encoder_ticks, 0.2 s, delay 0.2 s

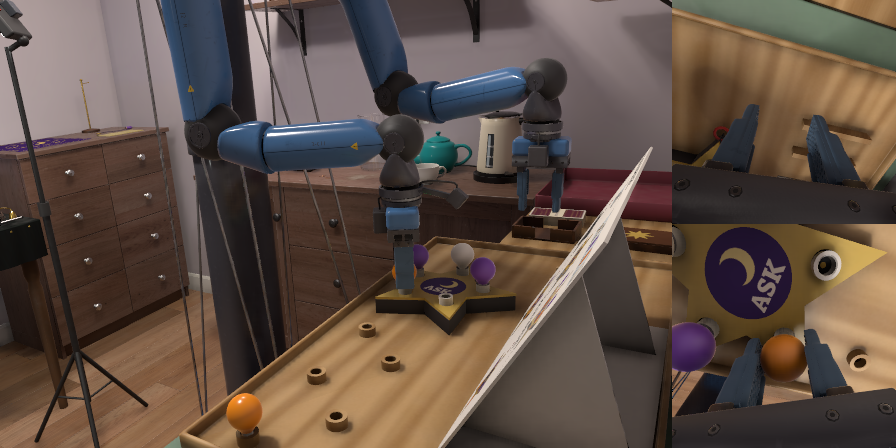R joints -18 -5 98 0 -93 167, 387 -117 66, 0 0 -100, 51 -86 0, 39. L joints -6 13 87 0 -101 -75, 516 165 128, 0 -1 -100, 99 15 0, 48. Torso joints 831. Base. Camera 821 -860 417, -58 76 -29, 81 59 -7
1845,1987,3165,2049,993,3948,39,1975,2201,3038,2052,903,1194,48,831,0,0,2048

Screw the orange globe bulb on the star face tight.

1845,1988,3164,2049,993,3957,54,1975,2201,3038,2052,903,1194,48,831,0,0,2048
